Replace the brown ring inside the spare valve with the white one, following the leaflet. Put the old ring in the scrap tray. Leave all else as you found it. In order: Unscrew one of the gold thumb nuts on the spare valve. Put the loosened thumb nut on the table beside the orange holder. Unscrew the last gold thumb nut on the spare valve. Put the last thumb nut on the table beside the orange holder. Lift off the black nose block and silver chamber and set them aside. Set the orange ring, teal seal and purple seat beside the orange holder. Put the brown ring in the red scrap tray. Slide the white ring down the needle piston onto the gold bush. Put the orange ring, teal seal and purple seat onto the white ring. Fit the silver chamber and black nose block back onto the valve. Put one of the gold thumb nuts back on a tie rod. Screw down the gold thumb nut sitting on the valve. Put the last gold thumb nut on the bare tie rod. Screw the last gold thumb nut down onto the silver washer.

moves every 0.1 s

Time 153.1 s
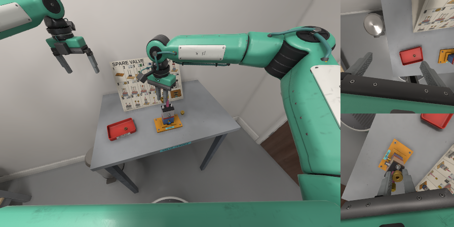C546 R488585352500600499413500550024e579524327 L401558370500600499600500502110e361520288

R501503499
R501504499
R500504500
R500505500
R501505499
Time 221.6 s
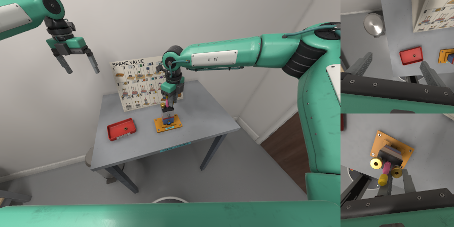C546 R501594355500600499562501579024e587522324 L401559370500600499600500502110e361520288

hold
hold
R502499499500492500510
R502499500500481500505
R502499501500464500500
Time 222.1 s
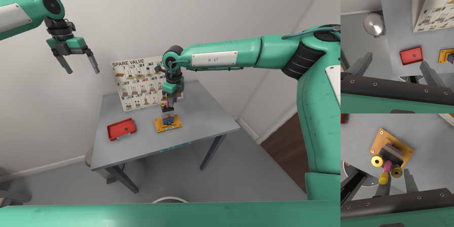C546 R501594356500600499545501589029e588523324 L401559370500600499600500502110e361520288

R501499502500448500500
R501499502500441500500e501514504
R501499503500440500500
R500499502500440500500
R499500502500440500500e498512504
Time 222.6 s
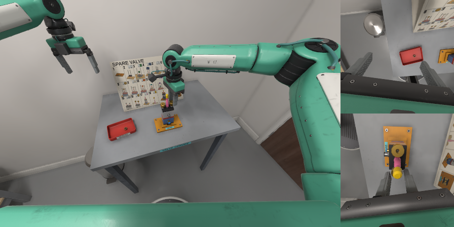C546 R501593357500600499442501581029e589530326 L401559370500600499600500502110e361520288

R499500502500440500500
R498499501500444500500
R499499500500464500500
hold
hold
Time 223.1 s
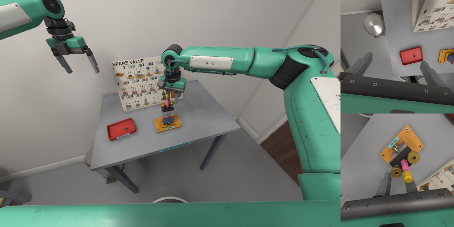C546 R500594358500600499404500530029e588534327 L401559370500600499600500502110e361520288

hold
R501499498500508501488
R502499498500519501500
R503499498500536500500e500492498
R504499497500552500500
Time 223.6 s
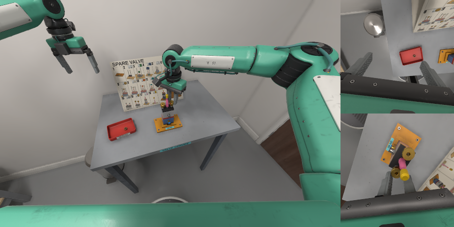C546 R500594358499600499423500564023e588532327 L401559370500600499600500502110e361520288

R503499496500559500500
R503499496500560500500e499489497
R502499496500560500500e498487497
R502498495500560500500e498488497
R501498495500560500500e497489497
